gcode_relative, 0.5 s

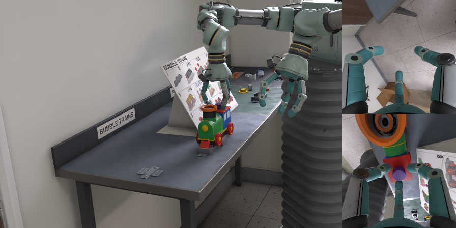R 487 -47 130, -2 -1 -100, 4 -100 1, 41, tips 0 -29 146, 25 14 146, -25 14 146. L 457 300 200, 45 8 -89, -62 -69 -37, 73, tips 0 45 147, 39 -22 146, -39 -22 147. Base. Camera 1082 1353 566, -27 -92 -29, -95 31 -7

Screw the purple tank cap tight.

T1 G91 G1 X-0.9 Y-0.3 Z-0.2 A0.3 B0.0 C15.7 S41.5
T2 G91 G1 X0.0 Y0.0 Z0.0 A0.0 B0.0 C0.0 S74.0
